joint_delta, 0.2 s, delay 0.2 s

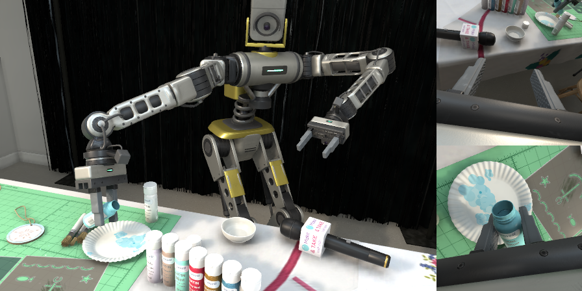R joints 91 37 111 46 98 69 -123, 424 -702 71, 39 -6 -92, 53 -80 28, 31. L joints 101 18 -121 101 -22 -7 -59, 465 -126 159, 28 -86 -42, -95 -31 0, 70. Torso joints 323. Camera 1096 -808 481, -81 47 -34, 49 87 3

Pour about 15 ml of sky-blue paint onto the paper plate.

R503498499506500501497496
